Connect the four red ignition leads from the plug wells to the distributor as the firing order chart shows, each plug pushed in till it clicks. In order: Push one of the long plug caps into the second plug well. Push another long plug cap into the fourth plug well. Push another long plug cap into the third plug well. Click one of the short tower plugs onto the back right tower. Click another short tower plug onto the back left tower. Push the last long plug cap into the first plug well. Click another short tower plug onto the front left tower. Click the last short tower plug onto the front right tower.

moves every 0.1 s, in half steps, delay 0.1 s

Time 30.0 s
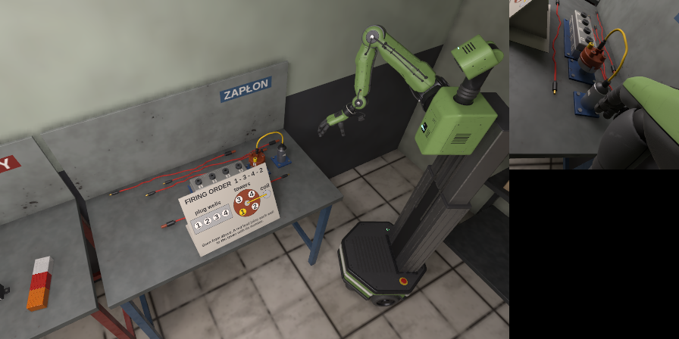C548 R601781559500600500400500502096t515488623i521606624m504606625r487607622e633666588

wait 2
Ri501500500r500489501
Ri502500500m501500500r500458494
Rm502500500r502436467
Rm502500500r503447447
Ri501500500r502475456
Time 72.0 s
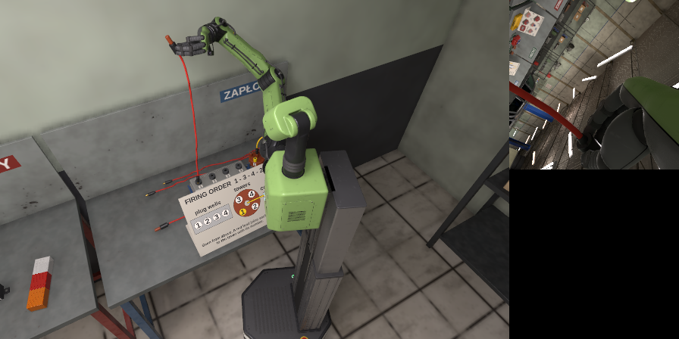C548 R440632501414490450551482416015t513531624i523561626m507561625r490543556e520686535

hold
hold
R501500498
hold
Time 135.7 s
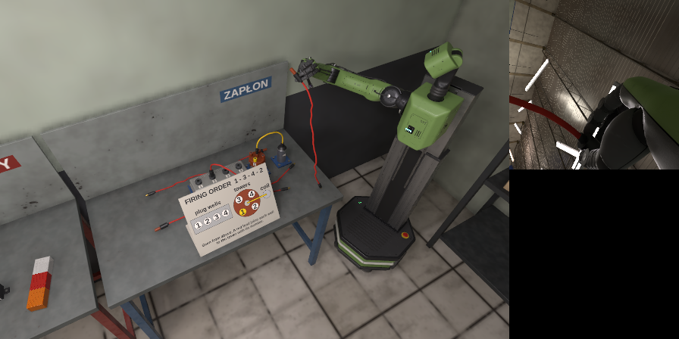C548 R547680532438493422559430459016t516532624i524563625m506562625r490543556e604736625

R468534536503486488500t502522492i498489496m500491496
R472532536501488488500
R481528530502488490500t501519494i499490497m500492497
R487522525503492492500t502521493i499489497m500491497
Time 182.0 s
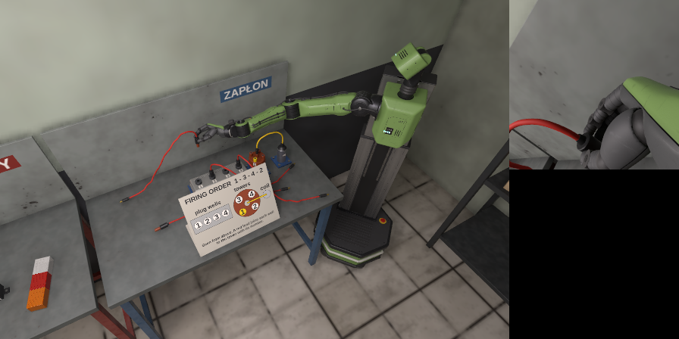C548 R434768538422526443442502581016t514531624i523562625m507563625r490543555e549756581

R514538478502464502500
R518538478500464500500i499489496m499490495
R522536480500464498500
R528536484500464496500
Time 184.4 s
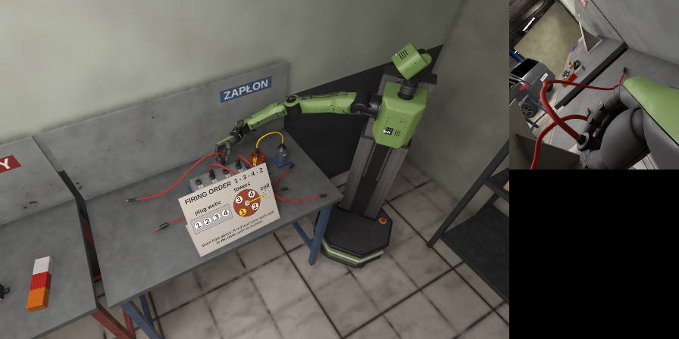C548 R462793528503525403400508499016t515532624i523561625m506563624r490543555e553759589

R506518502
R504512500500502500500
R502506498
hold
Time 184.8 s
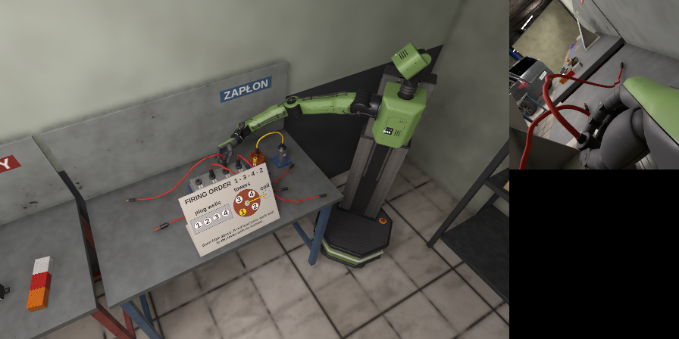C548 R464797528503525403400509499015t516532624i524562625m506562624r490543555e554761589

hold
hold
R500500502502500502500
R500500502506498506500
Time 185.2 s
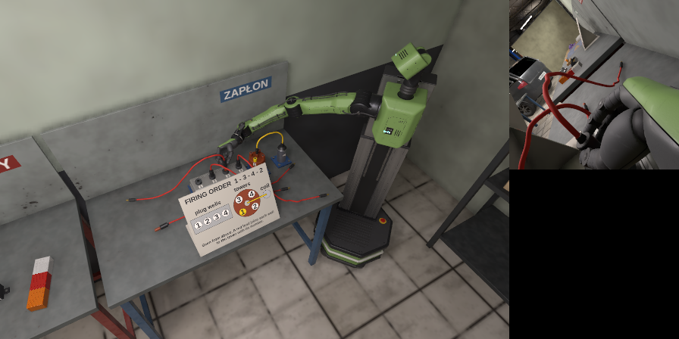C548 R464798528503525403400509499015t516532624i524562625m506562624r490543555e554761589

R500502502506498508500
R500504500506500506500
R500508500504502504500
R502510500
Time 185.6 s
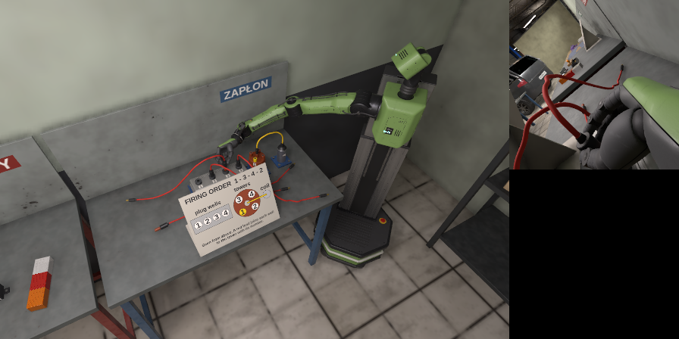C548 R463799529502530405400505499015t516532624i524562625m506562624r490543555e554761590

R502510500
R500510500500502500500
R500510500500504500500
R500510500
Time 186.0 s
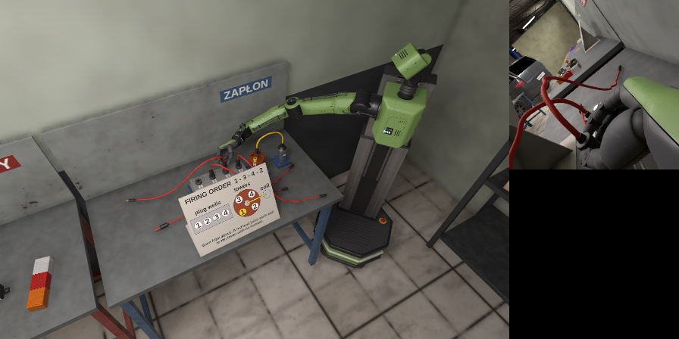C548 R464801529501530405400504501015t516532624i524562625m506562624r490543555e554763589

R502512500500502500500t502535483i497480491
R502514500500502500500
R500514500
hold
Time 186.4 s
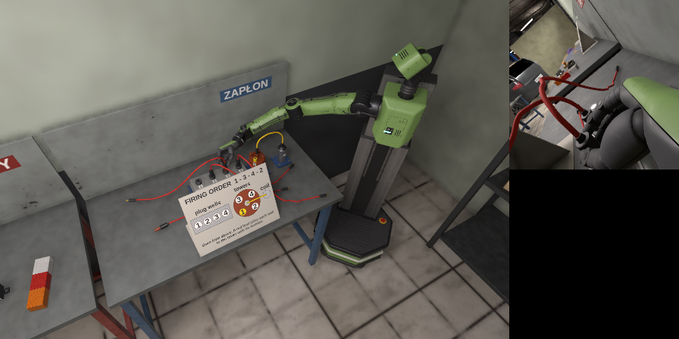C548 R464803529499530405400504502014t516532624i525561625m506562624r490543555e555764589

hold
hold
hold
R500504500500502500500
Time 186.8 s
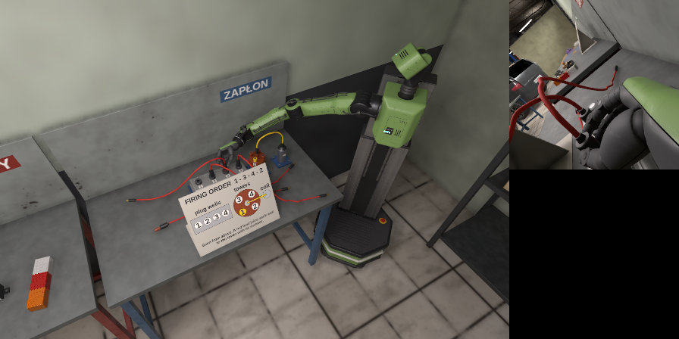C548 R464803529499530405400504503014t516532624i525561625m506562624r490543555e555764589

R500508498
R500510498
R502512498
R502512500
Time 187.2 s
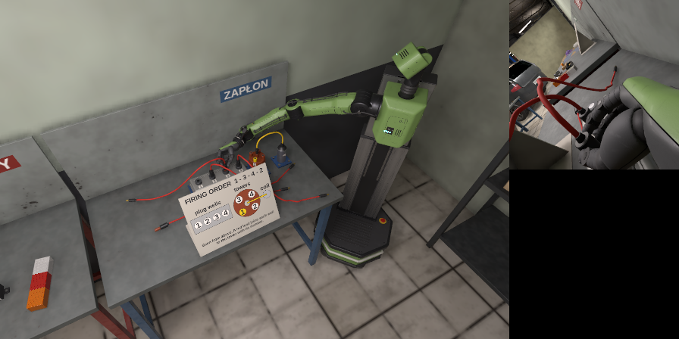C548 R464804529498530405400504503014t517532624i525562625m506562624r490543555e555765589

R500512502
R500512502500502498500
R498514500500504498500t500535484i495479491m500485494
R498514498
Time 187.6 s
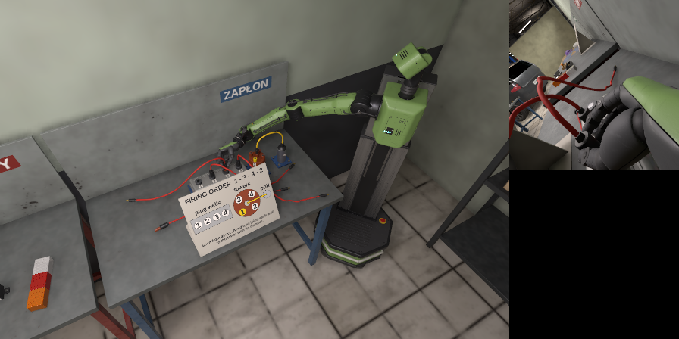C548 R464804529497529404400504504014t518532624i526562625m506561624r490543555e555765589

R500516496
Rm499487494
R502516496
R504518498
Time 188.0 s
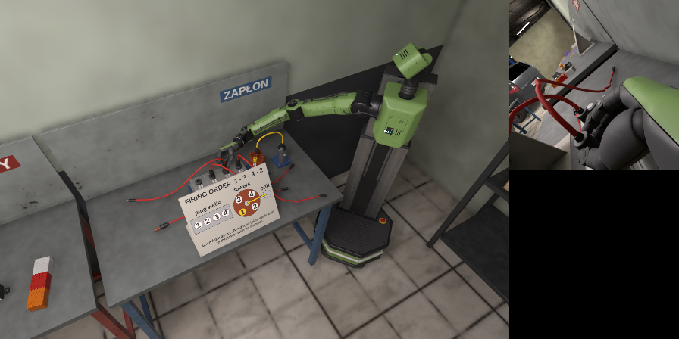C548 R464804529496529404400504505014t518532624i526561625m508561624r490543555e555765589

R502518502
R500518502
R498520500502502498500
R496520498t498535483
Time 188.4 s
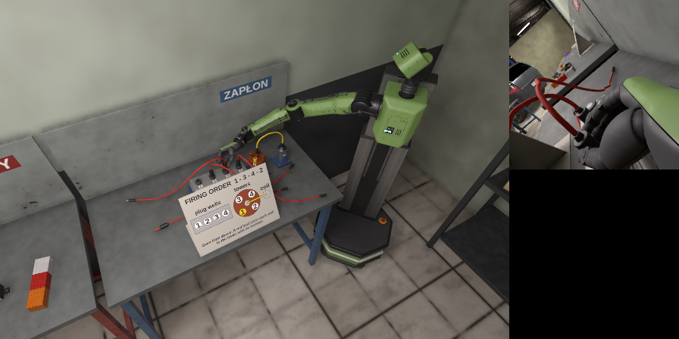C548 R464805529496529405400503505014t518532624i526562625m508562624r490543555e556765588

R498518496500502498500
R500514496
R502514496500500500500
R502516498
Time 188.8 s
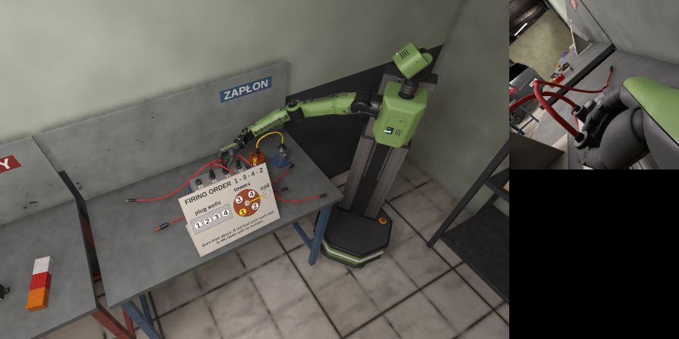C548 R464806529495530405400504506014t518532624i526562625m508562624r490543555e556766588

R502516500
R500514502
R498514502502502500500
R498516500
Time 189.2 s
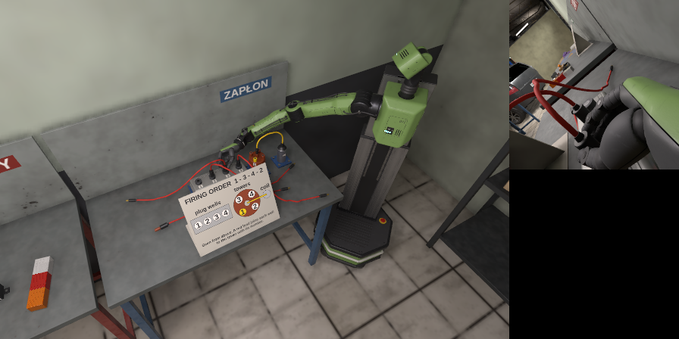C548 R464807529495530405400504506014t518532624i526562625m508562624r490543555e556767588

R498516496500504498500
R498518494500502498500
R500520494
R502520496
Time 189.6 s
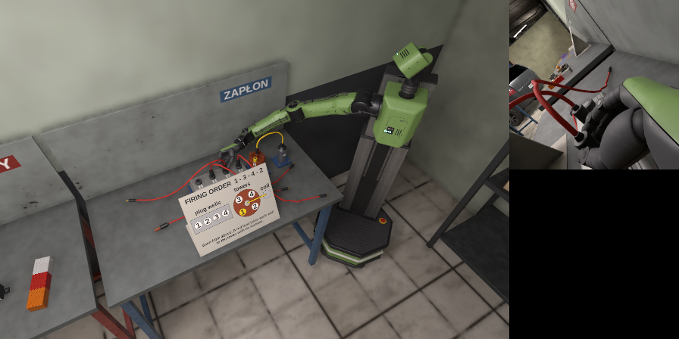C548 R464807529494530405400503507014t518532624i526562625m508562624r490543555e556767588

R502522500502498498500t502536482i495482493m497485493
hold
R498524502500502498500
R496526500500504498500
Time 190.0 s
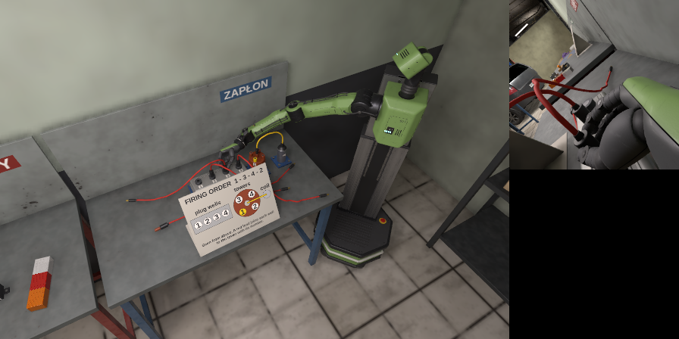C548 R464807529495530405400503507014t519533624i526563625m506562624r490543555e556767588

R496526498
R498526496
R498526494
R502526496
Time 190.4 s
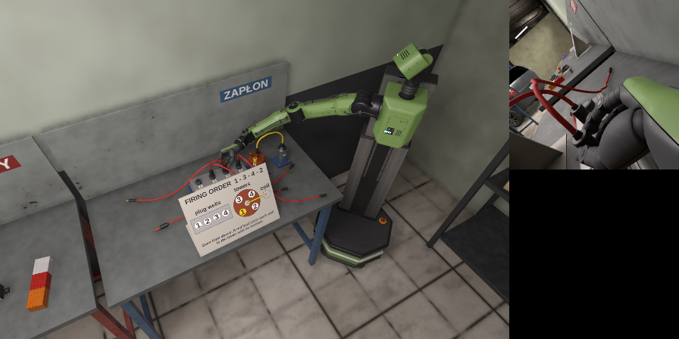C548 R464807529494529405400502508014t521533624i526562625m505561624r490543555e556768588

R502528498502500496500
R502530500
R500530500502502496500
R498528500502504496500
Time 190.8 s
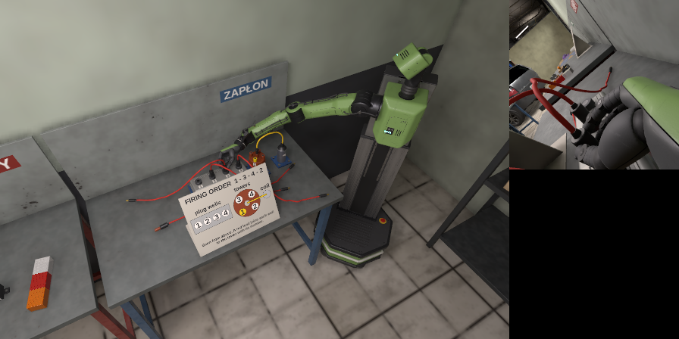C548 R464808529494529405400502507014t523533623i526563625m505562624r490543555e556769588

R496530498502506496500
R496532496
R498532494
R500534494502502494500
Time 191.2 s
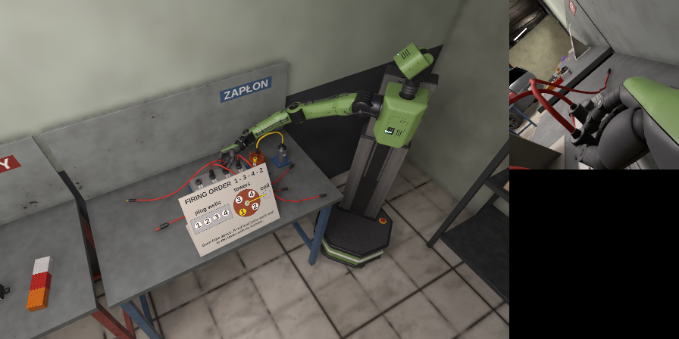C548 R464808529492529405400502509014t523533624i526563625m505561624r490543555e556769587

R502534496502500494500
R502536498
R500536500
R500538500502504494500
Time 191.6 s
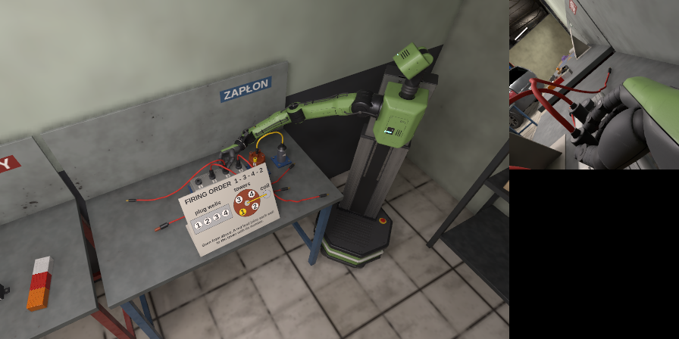C548 R464808529493529405400502508014t524533623i526563625m506562624r490543555e556769587

R498540498502506494500
R496540496
R498542494
R498542494
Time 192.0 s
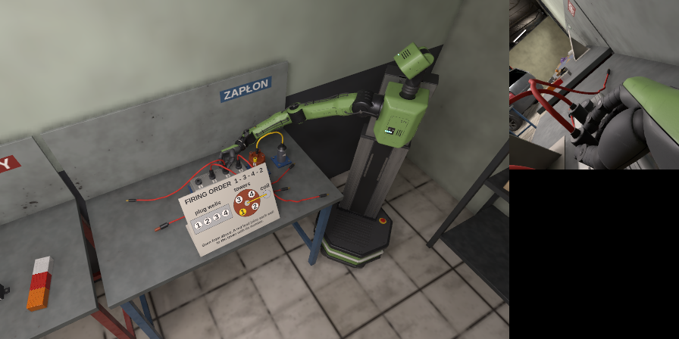C548 R464808529491529405400502510014t524533624i526563625m506561623r490543555e556770587

R498542494
hold
hold
R498534496502500494500t499532486i495483493m500486494
R498526498502498494500t498515495i498492498m500494498
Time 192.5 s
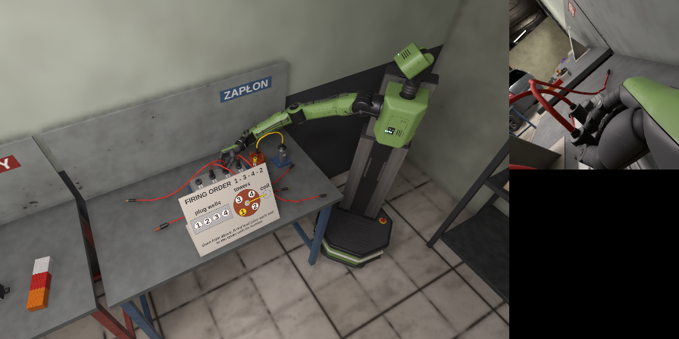C548 R464808529491529405400502509014t524533624i525563625m506561624r490543555e557770587

R500520498502496494500t500499500i501500500m499500500
R500514500500496496500i501501500m499501500
R502512498t499499500i501502500m499502500
R502512498t499498500i500503500m499504501
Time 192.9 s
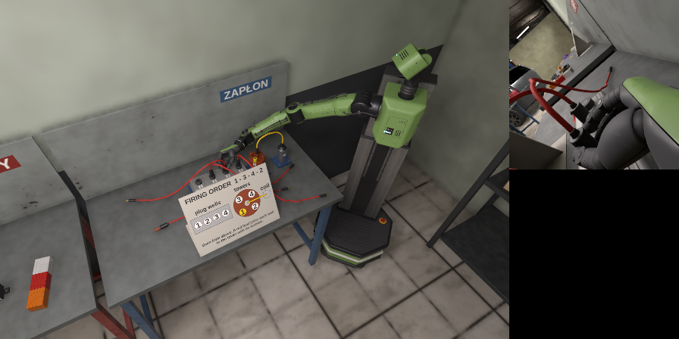C548 R464809529494528404400503507018t524530624i526564625m507561623r490543555e556769587

Rt498495500i500506500m499508502r500499501
R502512500t494490500i499508500m499514503r500498505
R500512502t493492500i498506500m499517503
Rt494496500m499518503r500499505
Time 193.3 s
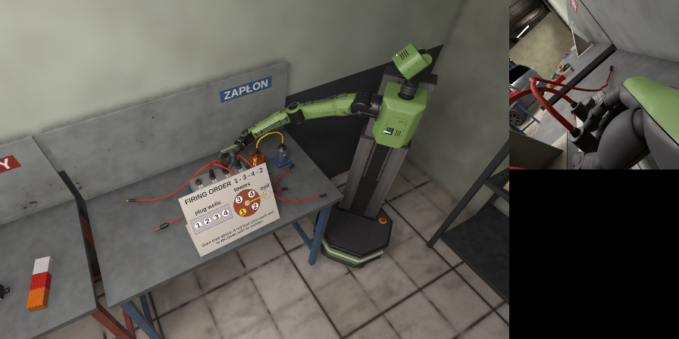C548 R464809529494529404400503507035t519522624i525572626m506571624r490541559e556769587

Rm499509502r500499506
Rt498504500i499496500m501497500r500499506
R504492508500498500500t498501500i500499500
R502488520500496500500t499510499i499495499m501495499r500500501
